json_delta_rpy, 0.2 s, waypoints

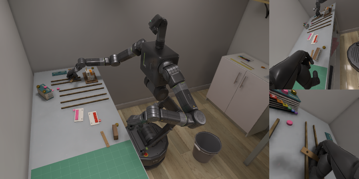R 607 -483 823, 1 -1 -100, 88 -48 1, 8, tips 18 30 106, 18 61 107, 6 44 73, -10 40 65, -21 39 58. L 329 380 966, -1 0 -100, -64 77 1, 13, tips 17 -27 106, 17 -67 108, 6 -43 74, -10 -40 66, -21 -39 60. Base. Camera 653 1018 1811, -34 -72 -61, -92 39 6

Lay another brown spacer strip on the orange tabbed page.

{"right": {"position": {"x": 0.3, "y": 0.2, "z": 5.3}, "grip": 0.05, "thumb": {"thumb_x": 0.0, "thumb_y": 2.4, "thumb_z": -0.5}, "index": {"index_x": 0.3, "index_y": -1.7, "index_z": -0.7}, "middle": {"middle_x": 0.0, "middle_y": 0.0, "middle_z": -3.0}, "ring": {"ring_x": 0.0, "ring_y": 0.0, "ring_z": -3.0}, "little": {"little_x": 0.0, "little_y": 0.0, "little_z": -3.0}}, "left": {"position": {"x": 0.1, "y": 0.1, "z": -0.1}, "grip": 0.14, "thumb": {"thumb_x": -0.4, "thumb_y": 0.7, "thumb_z": 0.6}, "index": {"index_x": -0.1, "index_y": 0.2, "index_z": -0.1}, "middle": {"middle_x": 0.0, "middle_y": -0.2, "middle_z": -0.3}, "ring": {"ring_x": 0.0, "ring_y": -0.4, "ring_z": -0.2}, "little": {"little_x": 0.0, "little_y": -0.3, "little_z": -0.5}}}
